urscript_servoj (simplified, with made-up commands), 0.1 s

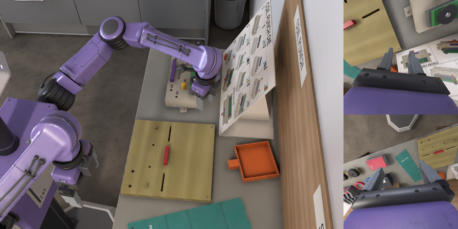R joints 159 29 71 89 96 138 -172, 346 -100 354, 0 1 -100, 1 100 1, 94. L joints 130 52 55 79 -29 -114 34, 554 365 119, -1 0 -100, 42 91 0, 41. Torso joints 725. Base. Camera 677 -423 1148, -18 56 -81, 97 23 -6
right: servoj([2.7678, 0.5074, 1.2374, 1.5558, 1.6816, 2.4096, -3.0052])
right: rq_move(0)
left: servoj([2.2626, 0.9001, 0.9657, 1.3842, -0.5074, -1.9906, 0.5909])
left: rq_move(144)
set_torso([0.725])
set_base([0.000, 0.000, 0.0000])

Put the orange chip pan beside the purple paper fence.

right: servoj([2.7673, 0.5083, 1.2373, 1.5561, 1.6821, 2.4095, -3.0053])
left: servoj([2.1741, 0.6526, 0.9233, 1.1944, -0.4620, -1.8494, 0.8437])
set_base([0.000, 0.000, 0.0002])
